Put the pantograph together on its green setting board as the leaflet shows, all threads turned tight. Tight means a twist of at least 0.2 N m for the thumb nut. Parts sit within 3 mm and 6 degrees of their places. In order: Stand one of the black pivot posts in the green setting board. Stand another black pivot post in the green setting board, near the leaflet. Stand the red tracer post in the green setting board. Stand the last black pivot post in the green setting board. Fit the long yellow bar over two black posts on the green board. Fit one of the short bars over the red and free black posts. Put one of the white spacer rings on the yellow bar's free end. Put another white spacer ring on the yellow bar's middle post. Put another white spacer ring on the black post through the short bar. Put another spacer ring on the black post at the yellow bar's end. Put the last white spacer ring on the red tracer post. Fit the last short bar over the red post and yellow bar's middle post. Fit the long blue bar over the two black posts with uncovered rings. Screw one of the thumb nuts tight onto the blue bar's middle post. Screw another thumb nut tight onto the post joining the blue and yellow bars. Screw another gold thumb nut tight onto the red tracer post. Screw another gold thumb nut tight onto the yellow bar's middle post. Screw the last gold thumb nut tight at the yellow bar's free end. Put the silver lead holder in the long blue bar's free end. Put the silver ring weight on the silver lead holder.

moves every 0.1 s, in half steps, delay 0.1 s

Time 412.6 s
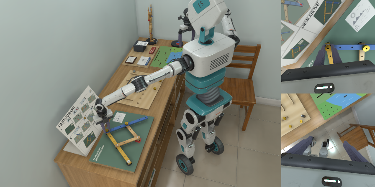C541 R576757693500600500585500553128e650702703 L412824521500600501591500541024e479721522

L501500502500618500500
L500500500500612500510
L500500500500592500500
L500500500500560500500
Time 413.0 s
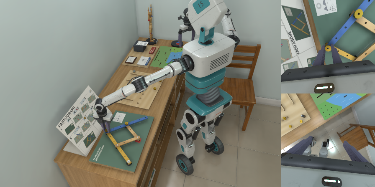C541 R576757693500600500585500553128e650702703 L412824521500600500589500455024e479722521

L500500500500492500500
L500500500500428500500
L500500500500402500500
L498500501500398500500
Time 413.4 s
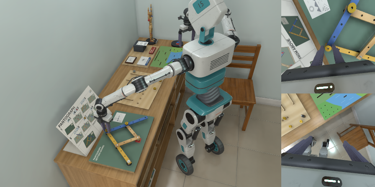C541 R577757693500600500585500553128e650702703 L412824521500600500590500456034e479722521

L500500500500398500500
L500500500500398500500
L500500500500400500500
L500500500500400500500
